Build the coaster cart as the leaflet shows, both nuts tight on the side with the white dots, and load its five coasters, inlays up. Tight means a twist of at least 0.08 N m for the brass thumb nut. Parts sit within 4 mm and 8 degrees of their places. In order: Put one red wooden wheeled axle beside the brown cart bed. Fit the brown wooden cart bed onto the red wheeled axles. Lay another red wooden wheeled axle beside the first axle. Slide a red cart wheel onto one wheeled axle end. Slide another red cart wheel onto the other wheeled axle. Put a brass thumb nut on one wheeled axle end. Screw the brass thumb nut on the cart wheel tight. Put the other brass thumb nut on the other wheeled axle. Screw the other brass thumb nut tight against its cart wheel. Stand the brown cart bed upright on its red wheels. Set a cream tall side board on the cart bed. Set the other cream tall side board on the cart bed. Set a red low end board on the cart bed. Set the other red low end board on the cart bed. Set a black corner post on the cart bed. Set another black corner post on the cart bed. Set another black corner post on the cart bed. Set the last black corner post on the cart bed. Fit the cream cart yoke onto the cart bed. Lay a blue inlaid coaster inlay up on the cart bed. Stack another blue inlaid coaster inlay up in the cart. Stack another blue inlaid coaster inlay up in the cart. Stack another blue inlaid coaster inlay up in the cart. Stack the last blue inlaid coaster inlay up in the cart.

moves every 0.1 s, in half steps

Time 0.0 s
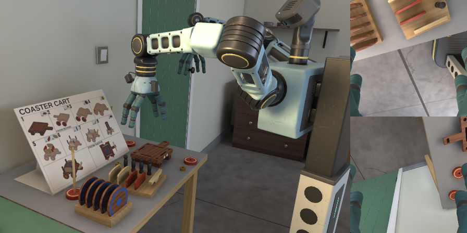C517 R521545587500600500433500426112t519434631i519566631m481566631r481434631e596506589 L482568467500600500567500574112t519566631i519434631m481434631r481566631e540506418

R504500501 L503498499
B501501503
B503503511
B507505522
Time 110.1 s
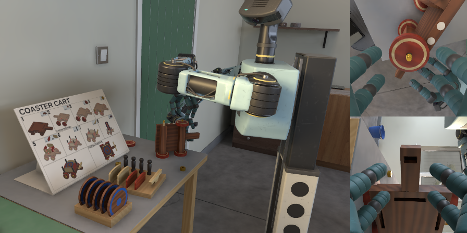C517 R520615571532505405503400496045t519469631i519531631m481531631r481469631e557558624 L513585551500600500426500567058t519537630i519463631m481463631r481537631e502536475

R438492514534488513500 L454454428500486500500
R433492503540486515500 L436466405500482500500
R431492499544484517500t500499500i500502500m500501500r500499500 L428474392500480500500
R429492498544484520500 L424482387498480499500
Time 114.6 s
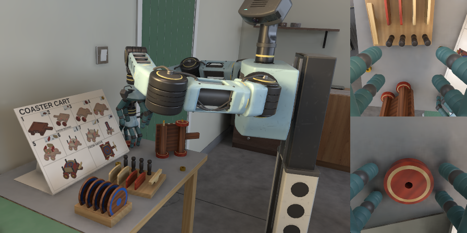C517 R453630570500600500574500433065t519459631i519541631m481541631r481459631e521544588 L471578491500600500405500532058t519537630i519463631m481463631r481537631e500536421

hold
Rt500511500i500489500m500489500r500512500
Rt500507498i500488498m500487498r500512498
Rt500517495i500473492m500473492r500526492
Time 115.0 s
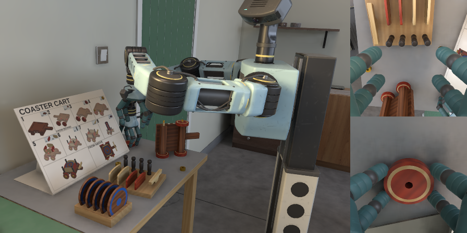C517 R453630570500600500574500433043t519471631i519530631m481530631r481470631e521544588 L471579491500600500405500532058t519537630i519463631m481463631r481537631e500536421

Rt500524491i500463485m500463485r500536485
Rt500521494i500468488m500468488r500532488
Rt499517495i500474490m500472490r500526491
Rt499514497i500479493m500476492r500520494
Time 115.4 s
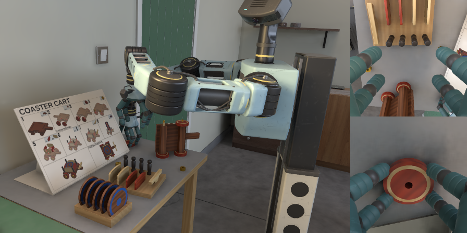C517 R453630570500600500574500433037t520473630i519526630m481528630r481475630e521544588 L471579491500600500405500532058t519537630i519463631m481463631r481537631e500536421

Rt499511498i500484495m500480494r500515496
Rt499509498i500488497m500483495r500511497
Rt499508498i500492498m500486496r500508498
R504488501t499506499i500495499m500489497r500505499
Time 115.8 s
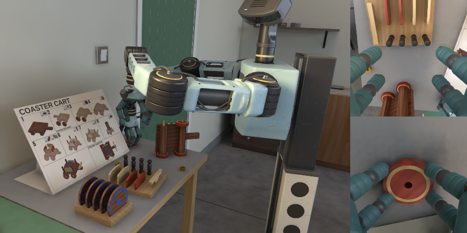C517 R453630570500600500574500433036t519472630i519524630m481528630r481476630e521544588 L471579491500600500405500532058t519537630i519463631m481463631r481537631e500536421

R506472499i500496499m500489498r500505499
R513450492500504500500
R525430481500512500500t499508499i501494499m501487498r501506499
R541416467500522500500
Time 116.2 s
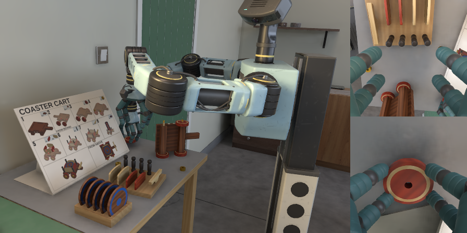C517 R454623569500600500573500431037t519471630i519525630m481528631r481475630e522538591 L470579491500600500405500532058t519537630i519463631m481463631r481537631e500536421

R555406453498528499500e525416524
R564402444498532499500t500507499i501494499m501488497e528414519
R570400438499532497500t500506499i501495499m501489497r501506499
R574402436499534497500t499505499i501495499m501490498r501505499
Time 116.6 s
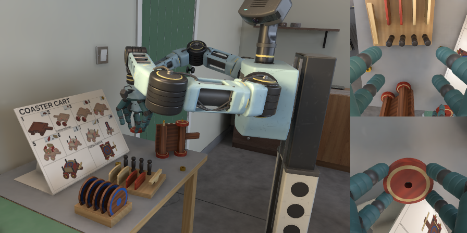C517 R462609562499600500562501421038t519471631i519526631m481528631r481474631e527523595 L471579491500600500405500532058t519537630i519463631m481463631r481537631e500536421

R575404435499534497500i501495499m501491498r501505499
R578408434499534497500i501495499m501491498r501506498
R576414433499532497500i501493498m501490497r501508498
R570428438499530497500t500508499i501490498m501488497r501511498
